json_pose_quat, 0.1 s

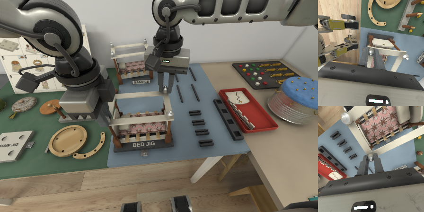R 423 -64 177, 0 0 -100, 28 96 0, 17. L 324 107 176, 0 0 -100, 100 -9 0, 17. Base. Head -6 49. Camera 118 -9 444, 66 -7 -75, -11 -99 0
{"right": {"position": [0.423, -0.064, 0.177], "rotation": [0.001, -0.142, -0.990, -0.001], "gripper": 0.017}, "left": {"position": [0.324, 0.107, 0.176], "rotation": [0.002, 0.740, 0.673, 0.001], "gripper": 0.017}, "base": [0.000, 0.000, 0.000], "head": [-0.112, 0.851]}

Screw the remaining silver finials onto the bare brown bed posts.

{"right": {"rotation": [0.001, -0.373, -0.928, -0.001], "gripper": 0.000}, "left": {"position": [0.324, 0.108, 0.175], "rotation": [0.002, 0.878, 0.479, 0.001], "gripper": 0.000}}
